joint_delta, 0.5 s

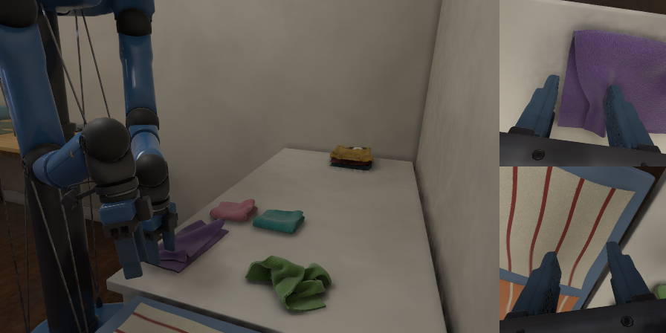R joints 22 14 102 4 -105 -49, 516 -373 943, 20 0 -98, -47 88 -9, 50. L joints -50 31 56 -4 -93 46, 421 -165 832, 0 12 -99, 7 99 12, 49. Torso joints 736. Base. Camera 898 -823 1287, -34 90 -28, 93 36 2

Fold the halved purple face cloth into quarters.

L502507462500532501500 B500500500
